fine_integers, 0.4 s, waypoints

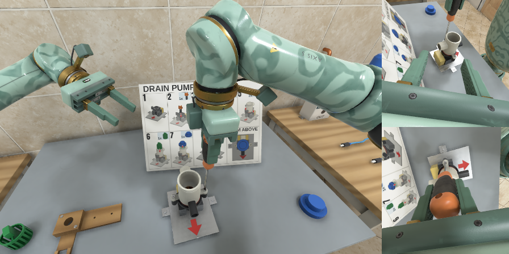R 435 5 231, 0 0 -100, -94 -34 0, 33. L 503 224 262, -23 -85 -47, -97 26 0, 54. Base. Head 8 39. Camera 193 12 487, 77 10 -63, 13 -99 0
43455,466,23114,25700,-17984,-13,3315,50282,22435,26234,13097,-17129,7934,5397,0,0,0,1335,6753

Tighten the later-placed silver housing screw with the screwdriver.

43438,413,22863,24686,-19449,-116,2327,50314,22440,26188,13100,-17123,7927,5397,4,0,-3,1331,6753
